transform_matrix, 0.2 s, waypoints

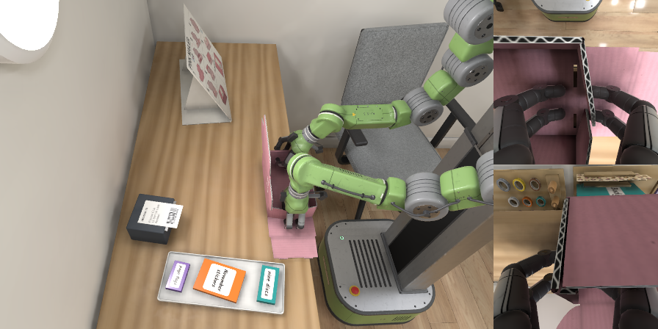R 517 -159 18, 55 -1 -84, 1 100 -1, 12, tips 19 -15 128, 18 13 128, -18 12 128, -18 -14 129. L 502 58 -2, 1 0 -100, 2 100 0, 27, tips 18 22 128, 18 -21 128, -18 -22 128, -18 22 128. Base. Camera 722 608 976, -7 -61 -79, -100 5 5
right matrix: -0.836 0.007 0.549 0.517 0.003 1.000 -0.008 -0.159 -0.549 -0.005 -0.836 0.018; gripper: 0.012; thumb: 0.019 -0.015 0.128; index: 0.018 0.013 0.128; middle: -0.018 0.012 0.128; ring: -0.018 -0.014 0.129
left matrix: -1.000 0.019 0.008 0.502 0.019 1.000 -0.002 0.058 -0.008 -0.002 -1.000 -0.002; gripper: 0.027; thumb: 0.018 0.022 0.128; index: 0.018 -0.021 0.128; middle: -0.018 -0.022 0.128; ring: -0.018 0.022 0.128
base: 0.000 0.000 0.000

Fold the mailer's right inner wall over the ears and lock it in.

right matrix: -0.966 0.006 0.259 0.516 0.004 1.000 -0.007 -0.158 -0.259 -0.006 -0.966 0.015; gripper: 0.025; thumb: 0.019 -0.021 0.130; index: 0.018 0.021 0.130; middle: -0.018 0.020 0.130; ring: -0.018 -0.020 0.129
left matrix: -1.000 0.017 0.011 0.500 0.017 1.000 0.004 0.059 -0.011 0.004 -1.000 -0.012; gripper: 0.034; thumb: 0.018 0.025 0.130; index: 0.018 -0.025 0.130; middle: -0.018 -0.024 0.130; ring: -0.018 0.026 0.130
base: 0.001 0.000 0.000
